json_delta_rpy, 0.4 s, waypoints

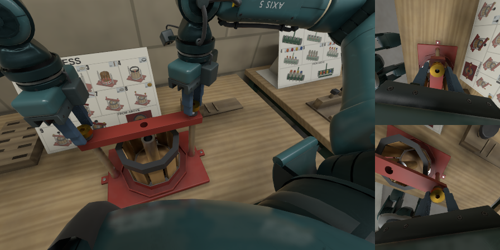R 353 -190 235, 0 0 -100, 46 -89 0, 32. L 398 56 230, 0 0 -100, 94 -34 0, 42. Base. Head -28 47. Camera 99 -38 485, 60 -32 -74, -47 -88 0

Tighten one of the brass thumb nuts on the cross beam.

{"right": {"position": {"x": 0.2, "y": 0.1, "z": -7.0}, "grip": 0.17}, "left": {"position": {"x": 0.0, "y": 0.2, "z": 0.2}}}
